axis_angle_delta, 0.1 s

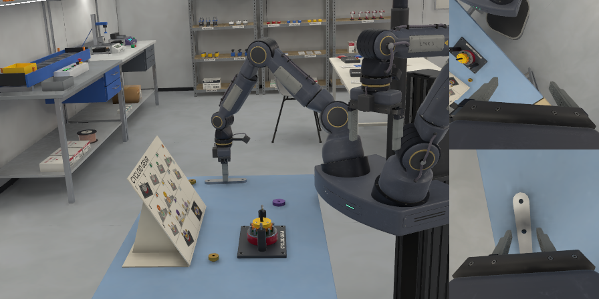R 351 -522 29, 0 0 -100, 39 92 0, 52. L 311 349 382, 0 0 -100, -31 95 0, 110. Base. Camera 1111 1427 775, -35 -89 -29, -92 38 -5

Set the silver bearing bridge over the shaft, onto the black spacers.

right position: 0.0 0.1 -1.2
